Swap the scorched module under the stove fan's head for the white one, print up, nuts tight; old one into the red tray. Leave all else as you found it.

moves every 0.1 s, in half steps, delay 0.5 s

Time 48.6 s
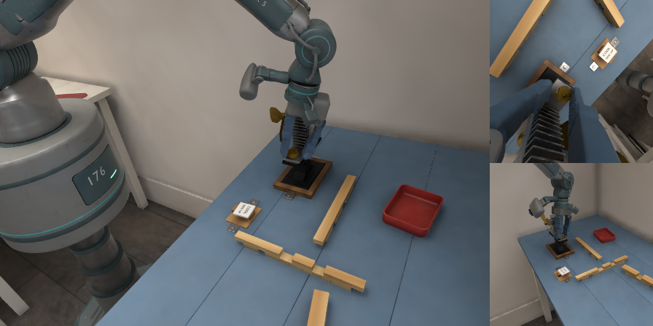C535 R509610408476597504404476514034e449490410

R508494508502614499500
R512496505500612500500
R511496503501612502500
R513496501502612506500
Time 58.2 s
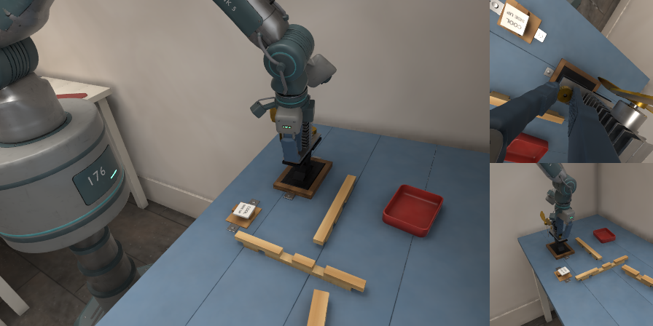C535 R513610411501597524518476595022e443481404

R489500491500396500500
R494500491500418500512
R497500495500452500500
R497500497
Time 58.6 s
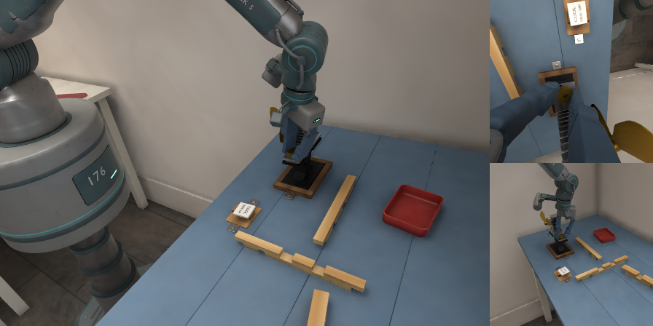C535 R510610410485597518437476574022e446486406

hold
R499498498500504500500
R498492501500518500500
R497486505499536498500
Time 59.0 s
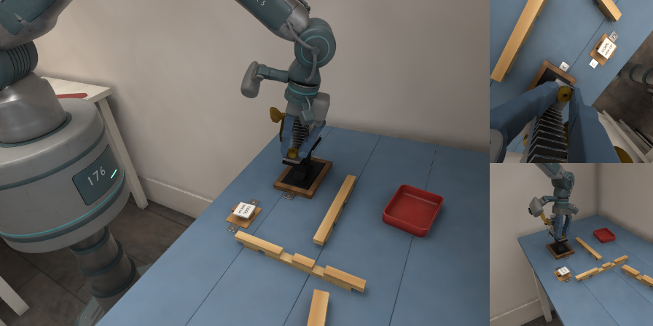C535 R509610408476597505404476517032e449489410

R498482509499568498500
R501484510500598500500
R506490509502612499500
R511494509502612499500
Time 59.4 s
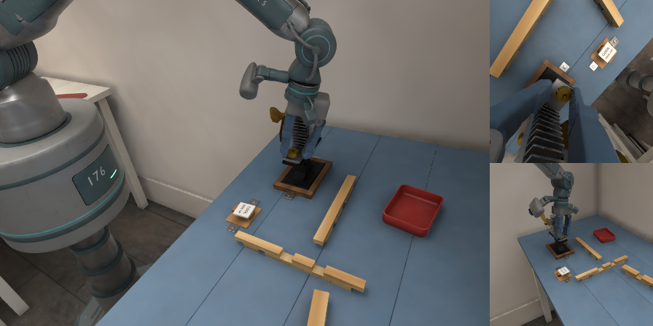C535 R509610408476597504404475515034e449489410

R512494505500612500500
R511496503501612502500
R513498501501612504500
R514498496502610508500
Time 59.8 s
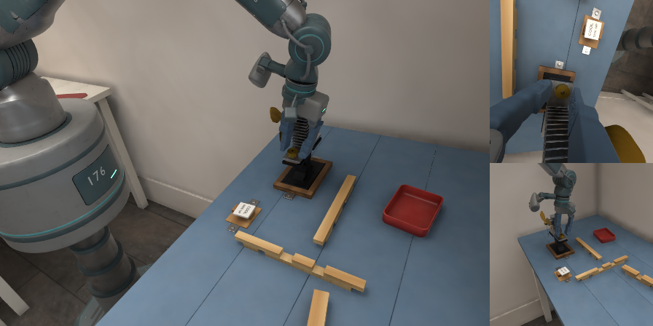C535 R509607410482597515427476564034e447486408

R513502494504610507500
R510506491503606503500
R504510491501582502500
R500510494500550500476
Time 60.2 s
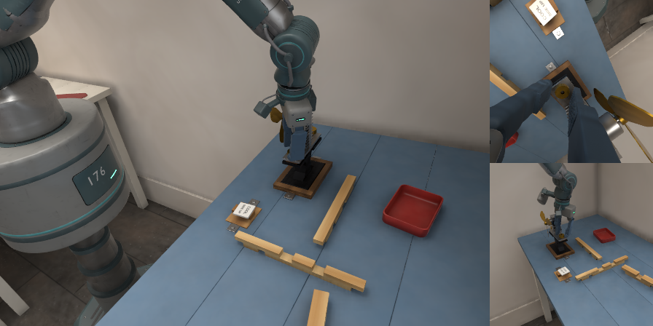C535 R512607411498597524498476597034e443481405

R499508496500524500500
hold
hold
hold
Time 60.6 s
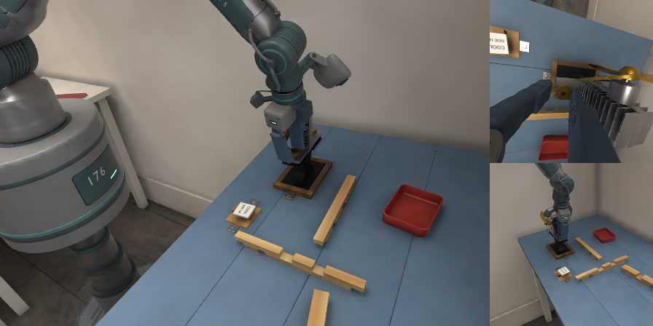C535 R515608410512597522568476569034e441478405

hold
R498498501499494498500
R497498503499466498500
R493498504499436498500
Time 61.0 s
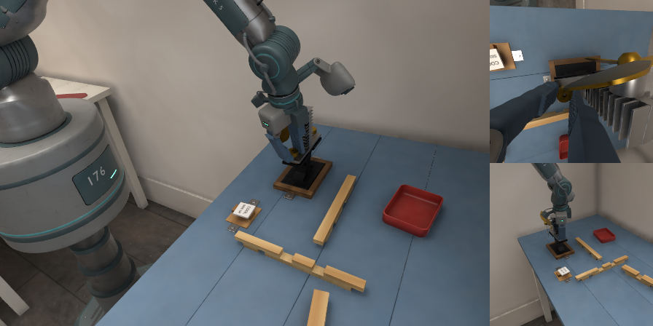C535 R515610409515597520579476557023e441478405

R489498507497408497500
R487498506496390493500
R485498504497382490500
R484498502499380490500
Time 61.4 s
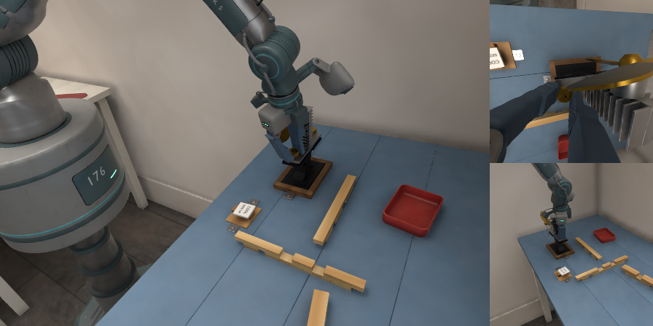C535 R515610409515597521576476560022e441478405

R483498498500380494500
R484498496501380498500
R486498493500380500500
R487498491500382500500
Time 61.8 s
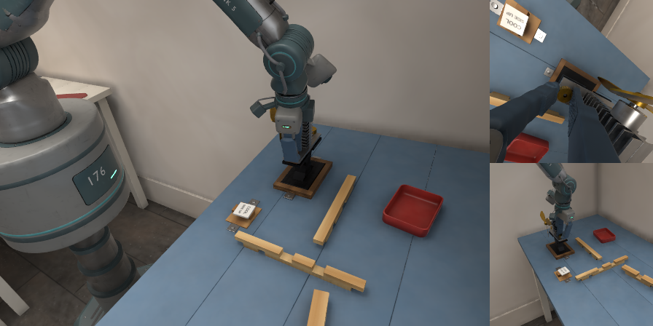C535 R513610411501597524518476595022e443481404

R491498490500396500500
R494498491500418500512
R497500495500452500500
hold
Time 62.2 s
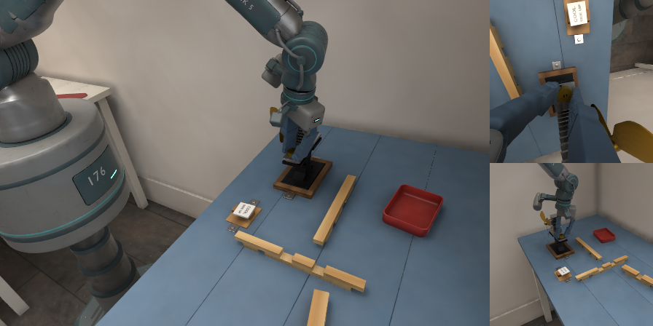C535 R510610410485597518437476574022e446486406

hold
R499498498
hold
hold
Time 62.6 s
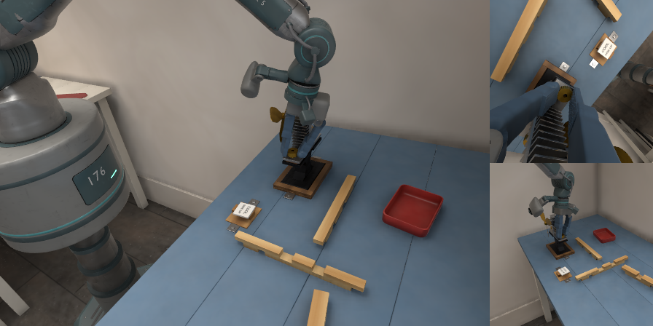C535 R509610408477597504404476517025e449489410

hold
R496490499
R492484500
R492480500
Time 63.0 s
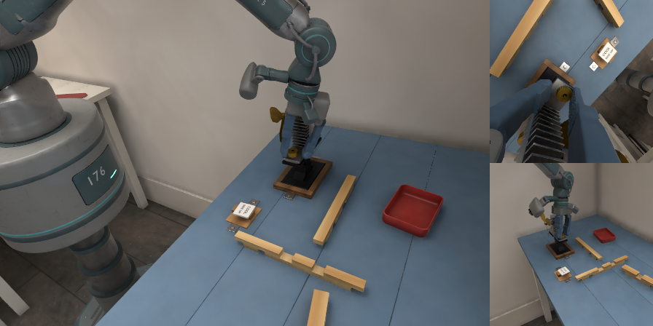C535 R509610408476597504404476514034e449489410

R494482502
R498488501
R498494501
R498496499
hold
